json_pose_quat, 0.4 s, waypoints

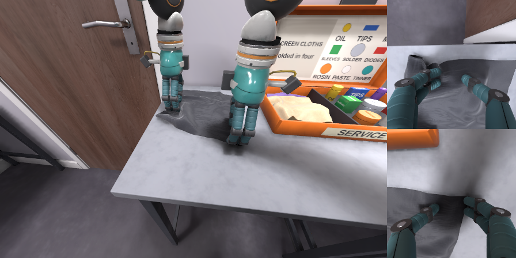R 431 -54 18, 1 0 -100, -100 -3 -1, 46, tips 0 -32 145, 12 31 146, -12 31 146. L 538 113 17, 0 0 -100, 100 -4 0, 38, tips 0 28 145, 12 -27 146, -12 -27 147. Base. Head 8 42. Camera 191 11 227, 74 10 -67, 14 -99 0
{"right": {"position": [0.431, -0.054, 0.018], "rotation": [0.004, -0.718, 0.696, -0.001], "gripper": 0.046, "thumb": [0.000, -0.032, 0.145], "index": [0.012, 0.031, 0.146], "middle": [-0.012, 0.031, 0.146]}, "left": {"position": [0.538, 0.113, 0.017], "rotation": [0.000, 0.722, 0.692, -0.003], "gripper": 0.038, "thumb": [0.000, 0.028, 0.145], "index": [0.012, -0.027, 0.146], "middle": [-0.012, -0.027, 0.147]}, "base": [0.000, 0.000, 0.000], "head": [0.138, 0.734]}

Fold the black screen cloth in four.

{"right": {"position": [0.441, -0.052, 0.047], "rotation": [0.004, -0.715, 0.699, 0.000], "gripper": 0.047, "thumb": [0.000, -0.033, 0.145], "index": [0.012, 0.032, 0.146]}, "left": {"position": [0.540, 0.113, 0.044], "rotation": [0.000, 0.721, 0.693, -0.003], "gripper": 0.050, "thumb": [0.000, 0.034, 0.146], "index": [0.012, -0.034, 0.147], "middle": [-0.012, -0.033, 0.147]}}
